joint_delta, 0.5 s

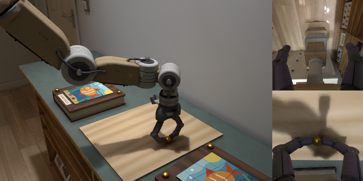R joints -9 32 112 51 23 -83 -41, -132 -699 15, 0 0 -100, -2 -100 0, 15, tips 0 -17 130, 0 14 130. L joints 116 -15 -94 91 -79 24 -73, 282 -31 330, 0 0 -100, 0 -100 0, 126, tips 0 75 146, 0 -74 147. Torso joints 663. Base. Camera -675 -233 551, 76 -48 -44, -55 -84 -3

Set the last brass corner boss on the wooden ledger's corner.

R496490483546514458498485t500504498i500495497
